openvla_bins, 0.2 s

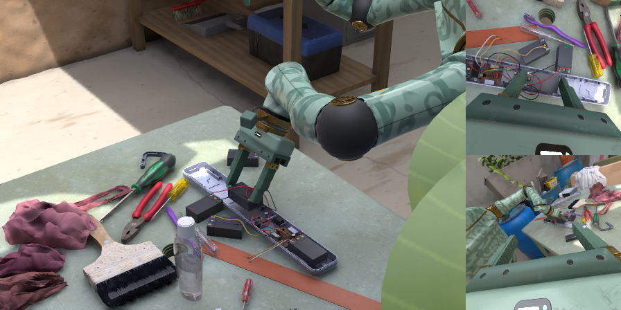R 90 -352 1672, -1 66 -75, -97 18 18, 110. L 22 62 1446, -39 90 19, -59 -40 70, 65. Camera 870, -3 -85 -53

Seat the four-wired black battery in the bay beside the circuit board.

128 128 128 128 128 128 255 128 130 131 132 124 130 127
